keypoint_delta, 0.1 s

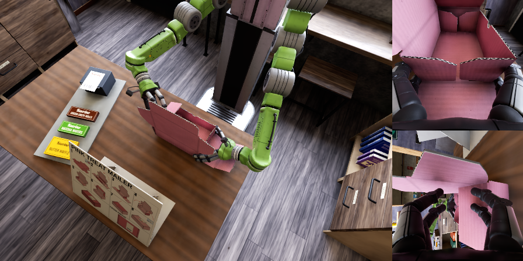R -133 737 454, 43 33 -84, -34 92 19, 51, tips 18 -34 147, 18 33 147, -18 35 147, -18 -33 146. L 67 853 375, -78 42 46, 51 0 86, 126, tips 19 84 139, 18 -84 139, -18 -83 141, -18 84 140. Base. Camera 880, 3 89 46, 100 -3 0

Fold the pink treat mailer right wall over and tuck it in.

R490518505501507499489514506t500497500i500503500m500515500r500496500 L499501500501499500500499501t500491504i500516507m500534510r500463510 B500500500
